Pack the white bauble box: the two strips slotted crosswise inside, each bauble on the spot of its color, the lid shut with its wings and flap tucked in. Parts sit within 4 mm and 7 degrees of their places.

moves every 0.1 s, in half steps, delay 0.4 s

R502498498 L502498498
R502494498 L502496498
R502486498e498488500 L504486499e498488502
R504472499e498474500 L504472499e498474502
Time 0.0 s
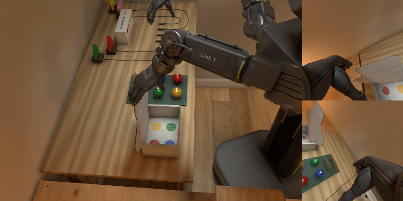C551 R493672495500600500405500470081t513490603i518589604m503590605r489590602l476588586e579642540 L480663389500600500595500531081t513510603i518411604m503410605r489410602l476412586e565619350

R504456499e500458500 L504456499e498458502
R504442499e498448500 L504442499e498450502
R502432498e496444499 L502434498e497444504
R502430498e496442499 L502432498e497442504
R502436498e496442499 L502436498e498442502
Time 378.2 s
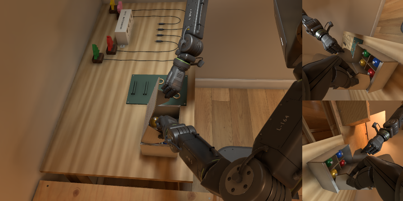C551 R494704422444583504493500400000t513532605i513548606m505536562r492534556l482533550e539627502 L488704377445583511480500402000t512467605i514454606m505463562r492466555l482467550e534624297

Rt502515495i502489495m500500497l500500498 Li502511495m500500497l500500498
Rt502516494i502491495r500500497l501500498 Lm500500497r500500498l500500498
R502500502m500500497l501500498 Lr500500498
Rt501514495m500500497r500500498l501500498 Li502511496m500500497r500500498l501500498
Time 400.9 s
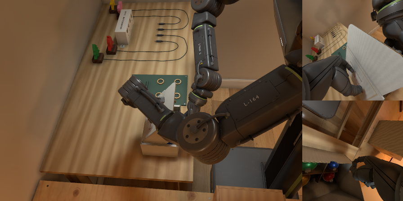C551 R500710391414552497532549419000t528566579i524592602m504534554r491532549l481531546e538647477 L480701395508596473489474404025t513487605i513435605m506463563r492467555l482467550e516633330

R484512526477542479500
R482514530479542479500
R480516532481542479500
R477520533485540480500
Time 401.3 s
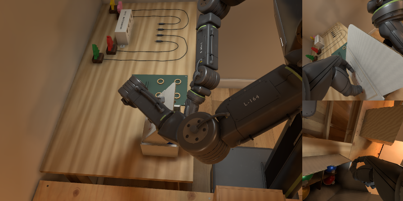C551 R499711392420560503519530407000t528566579i524592602m504534554r491532549l481531546e544651480 L480701395508596473489474404025t513487605i513435605m506463563r492467555l482467550e516633330

R477526535493536481500
R477530535498532484500
R479532536502526486500
R480532532504522488500
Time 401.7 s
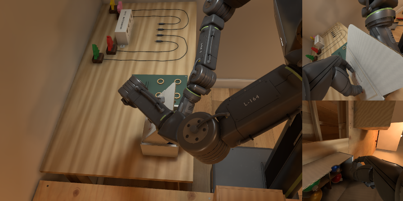C551 R496714398432572514497517401000t528566579i524592602m504534554r491532549l481531546e549655481 L480701395508596473489474404025t513487605i513435605m506463563r492467555l482467550e516633330

R480528526503516492500
R481524518503512494500
R484518512
R487514506
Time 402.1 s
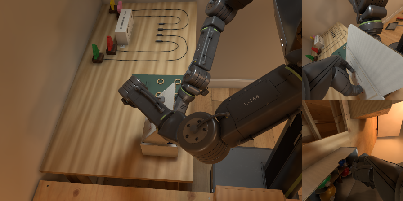C551 R493719403440577523484517403000t528566579i524592602m504534554r491532549l481531546e550656480 L480701395508596473489474404025t513487605i513435605m506463563r492467555l482467550e516633330

R492508503
hold
hold
R502500500
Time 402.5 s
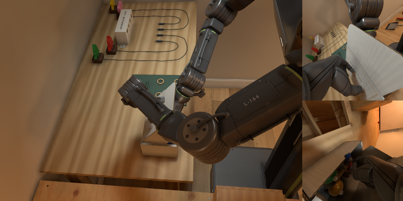C551 R490723406444578528479519404000t528566579i524592602m504534554r491532549l481531546e549656478 L480701395508596473489474404025t513487605i513435605m506463563r492467555l482467550e516633330

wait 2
R502502500
R502506498
R502508498
R504508499
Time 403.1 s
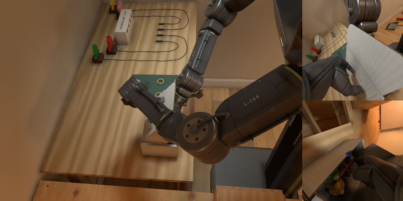C551 R489724406444578528478519404000t528566579i524592602m504534554r491532549l481531546e549656477 L480701395508596473489474404025t513487605i513435605m506463563r492467555l482467550e516633330

R504506499
R506504497
R507500495
R509498495
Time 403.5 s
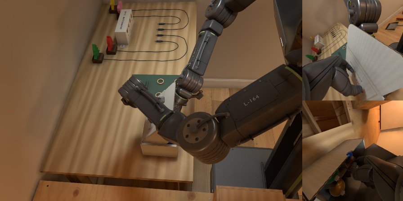C551 R489725406444578528478519404000t528566579i524592602m504534554r491532549l481531546e549657477 L480701395508596473489474404025t513487605i513435605m506463563r492467555l482467550e516633330

R507498495
R507498495
R507498495
R509496495
